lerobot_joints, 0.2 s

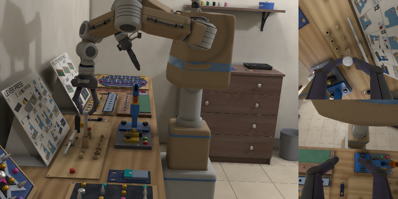R joints 119 2 -111 93 -70 58 90, 256 -80 280, -51 -2 -86, -1 100 -1, 47, tips 0 -33 146, 0 32 146. L joints 106 26 -122 84 -66 15 -56, 449 268 151, 1 0 -100, 91 -41 0, 21, tips 0 18 145, 0 -20 146. Torso joints 600. Base. Camera 251 1678 562, -3 -97 -24, -100 2 5
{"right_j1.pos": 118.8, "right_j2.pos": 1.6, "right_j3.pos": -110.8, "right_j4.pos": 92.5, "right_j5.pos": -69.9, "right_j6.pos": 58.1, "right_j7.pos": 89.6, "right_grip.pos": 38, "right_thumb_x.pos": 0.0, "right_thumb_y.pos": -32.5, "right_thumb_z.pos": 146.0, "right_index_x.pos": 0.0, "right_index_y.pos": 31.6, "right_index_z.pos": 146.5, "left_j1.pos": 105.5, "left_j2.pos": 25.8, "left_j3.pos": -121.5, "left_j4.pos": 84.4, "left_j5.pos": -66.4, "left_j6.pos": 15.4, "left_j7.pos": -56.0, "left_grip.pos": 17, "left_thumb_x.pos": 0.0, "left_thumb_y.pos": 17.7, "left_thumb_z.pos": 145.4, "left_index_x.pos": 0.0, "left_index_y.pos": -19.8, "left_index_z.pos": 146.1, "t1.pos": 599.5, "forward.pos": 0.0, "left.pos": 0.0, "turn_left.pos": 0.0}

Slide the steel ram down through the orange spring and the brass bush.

{"right_j1.pos": 118.8, "right_j2.pos": 1.6, "right_j3.pos": -110.8, "right_j4.pos": 92.6, "right_j5.pos": -69.8, "right_j6.pos": 58.1, "right_j7.pos": 89.6, "right_grip.pos": 38, "right_thumb_x.pos": 0.0, "right_thumb_y.pos": -32.7, "right_thumb_z.pos": 146.0, "right_index_x.pos": 0.0, "right_index_y.pos": 31.2, "right_index_z.pos": 146.5, "left_j1.pos": 109.1, "left_j2.pos": 26.3, "left_j3.pos": -119.7, "left_j4.pos": 87.5, "left_j5.pos": -69.5, "left_j6.pos": 17.2, "left_j7.pos": -54.2, "left_grip.pos": 5, "left_thumb_x.pos": 0.0, "left_thumb_y.pos": -7.6, "left_thumb_z.pos": 132.8, "left_index_x.pos": 0.0, "left_index_y.pos": 17.8, "left_index_z.pos": 125.3, "t1.pos": 599.5, "forward.pos": 0.0, "left.pos": 0.1, "turn_left.pos": 0.0}
